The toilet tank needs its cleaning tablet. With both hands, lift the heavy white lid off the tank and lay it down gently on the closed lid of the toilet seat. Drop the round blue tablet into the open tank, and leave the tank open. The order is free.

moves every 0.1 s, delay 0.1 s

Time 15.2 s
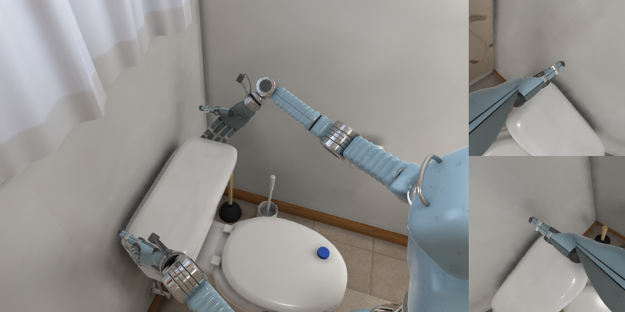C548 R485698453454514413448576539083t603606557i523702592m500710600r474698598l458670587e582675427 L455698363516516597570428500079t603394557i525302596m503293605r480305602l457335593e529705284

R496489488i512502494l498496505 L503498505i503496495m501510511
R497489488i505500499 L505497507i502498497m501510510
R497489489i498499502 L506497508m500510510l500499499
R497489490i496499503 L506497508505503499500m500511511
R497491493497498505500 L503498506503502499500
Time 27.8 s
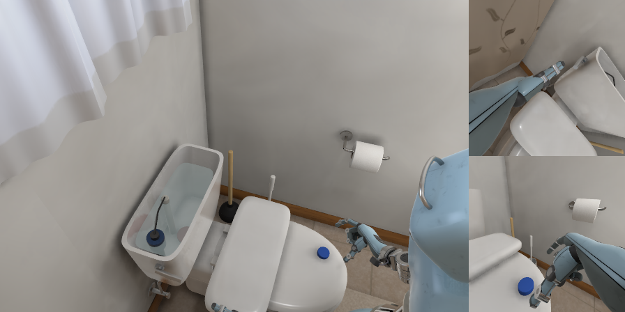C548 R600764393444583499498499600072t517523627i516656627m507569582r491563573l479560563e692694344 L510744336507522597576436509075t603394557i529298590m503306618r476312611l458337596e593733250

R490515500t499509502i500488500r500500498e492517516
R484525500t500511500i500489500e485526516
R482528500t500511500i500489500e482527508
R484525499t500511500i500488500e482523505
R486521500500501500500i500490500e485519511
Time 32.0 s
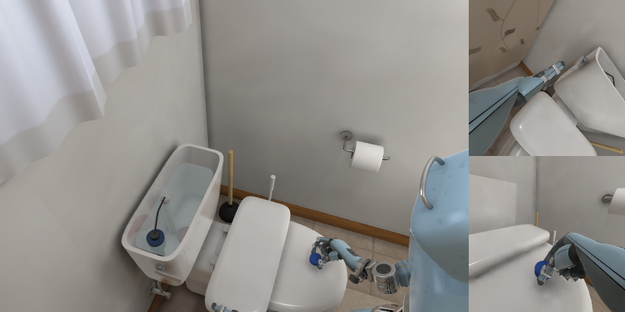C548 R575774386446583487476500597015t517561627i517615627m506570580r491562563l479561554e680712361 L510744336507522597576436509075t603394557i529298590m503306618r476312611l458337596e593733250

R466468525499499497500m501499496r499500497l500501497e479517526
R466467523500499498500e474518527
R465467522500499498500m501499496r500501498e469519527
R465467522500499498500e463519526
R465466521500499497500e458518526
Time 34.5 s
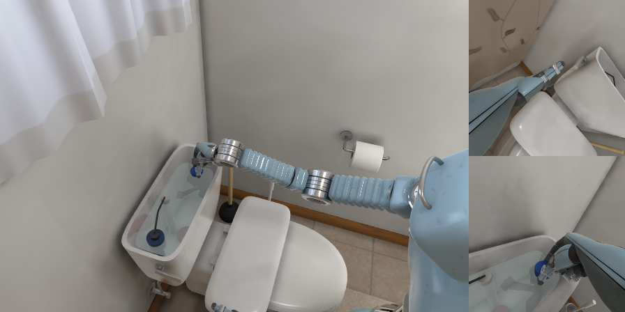C548 R469723437473593476471516594014t517561627i517616627m507569579r490565558l478563551e565697400 L510744336507522597576436509075t603394557i529298590m503306618r476312611l458337596e593734251

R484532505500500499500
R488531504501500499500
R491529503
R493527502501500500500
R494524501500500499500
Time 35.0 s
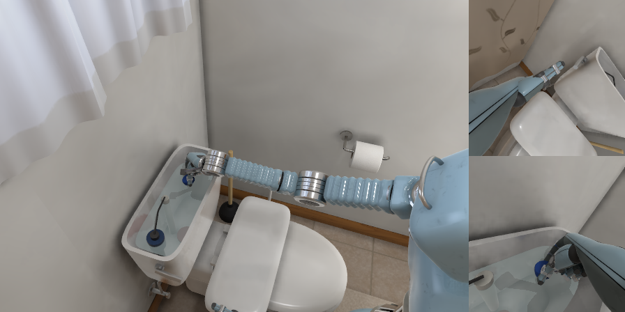C548 R463739439476594475471517594014t517561627i517616627m507569579r490565558l478563551e559693396 L510744336507522597576436509075t603394557i529298590m503306618r476312611l458337596e593734251

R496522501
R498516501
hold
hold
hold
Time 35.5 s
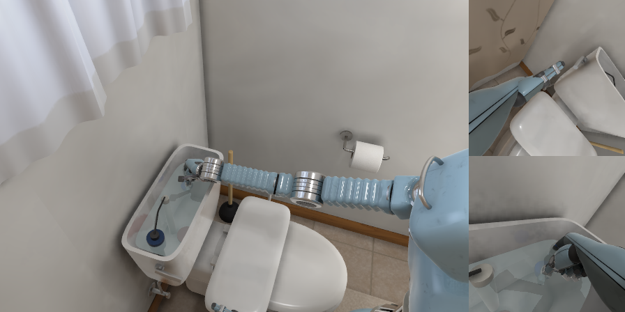C548 R461745440476594475471517594014t517561627i517616627m507569579r490565558l478563551e557691394 L510744336507522597576436509075t603394557i529298590m503306618r476312611l458337596e593733251

Rt499505500i501491499m501499497
Rt499502500i500496500m500499498
Rt500499500i500501500m500500499
Rt500498500i500503500m500500499
Rt500496500i500504500
Rt499487501i500513500m500500501r500498504l500500502
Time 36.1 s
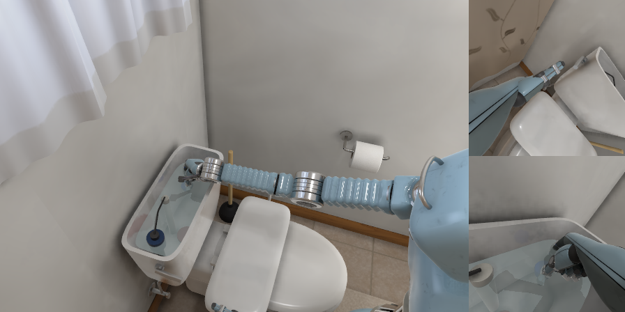C548 R461745440476594475471517594017t518560627i516618627m506569579r490565558l478563551e557691394 L510744336507522597576436509075t603394557i529298590m503306618r476312611l458337596e593733250

Rt499489500i500511500r500499505l501498506
Rm501500501r500497507l502497507
Rt499498500m501500501r500500508l501499505
R501489500l501501504
R502475500r500502504l501501503
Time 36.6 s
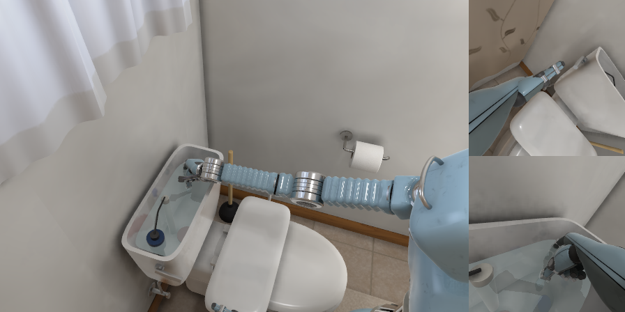C548 R461745440476594475471517594032t517549628i516629627m507568581r491562567l479561558e557692394 L510744336507522597576436509075t603394557i529298590m503306618r476312611l458337596e593734250

R503466500r500500503
R502464500r500500502l501500502
R504466501
R506469502
R507472502l501500501
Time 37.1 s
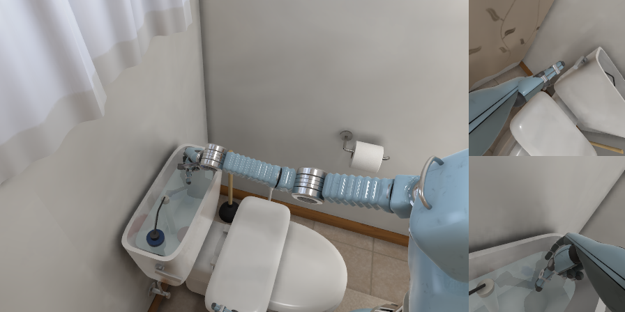C548 R463727440476594476471517594033t517549628i516629627m507568581r491563571l479561562e559690398 L510744336507522597576436509075t603394557i529298590m503306618r476312611l458337596e593733250

R507472502
R513468503
R520463504e510497516
R527463507
R531469508
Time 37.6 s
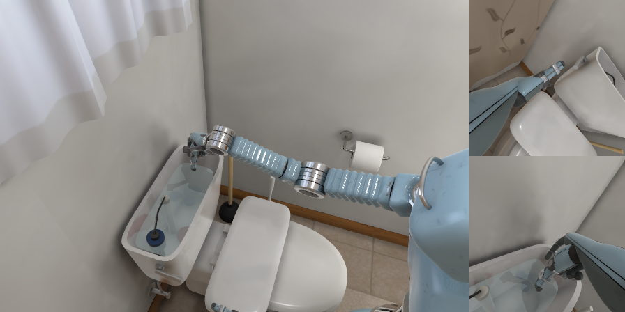C548 R471709442476594476471517594033t517549628i516629627m507568581r491563571l480561562e563689404 L510744336507522597576436509075t603394557i529298590m503306618r476312611l458337596e593733250

R524481506499499499500
R511493502m500501500
R502499500
hold
hold
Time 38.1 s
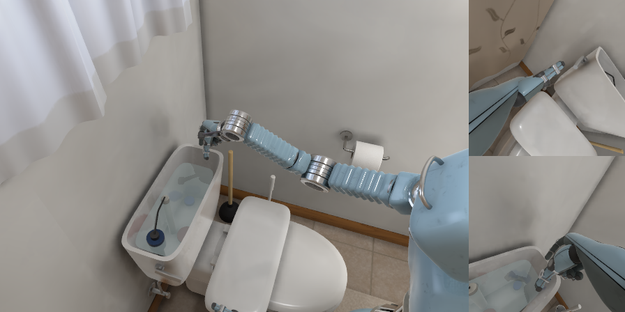C548 R479703444477594475470518594033t517549628i516629627m507569581r491563571l480561562e567690408 L510744336507522597576436509075t603394557i529298590m503306618r476312611l458337596e593733250

hold
hold
hold
hold
hold
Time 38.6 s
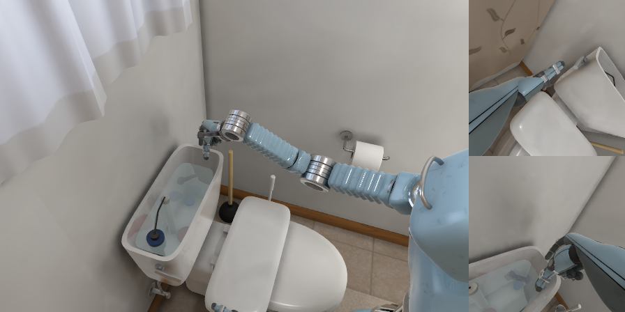C548 R478703444477594475470518594033t517549628i516629627m507569581r491563571l480561562e566690408 L510744336507522597576436509075t603394557i529298590m503306618r476312611l458337596e593733250

hold
hold
hold
hold
hold
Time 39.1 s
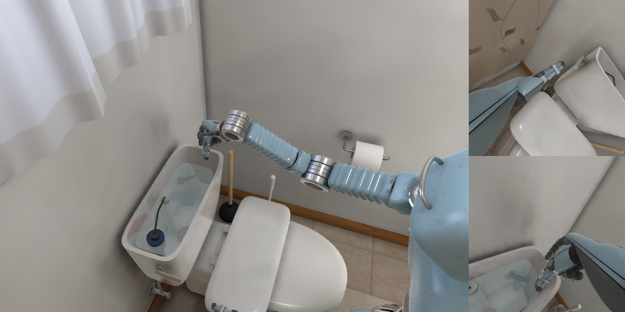C548 R478703444477594475470518594033t517549628i516629627m507569581r491563571l480561562e566690408 L510744336507522597576436509075t603394557i529298590m503306618r476312611l458337596e593733250

done
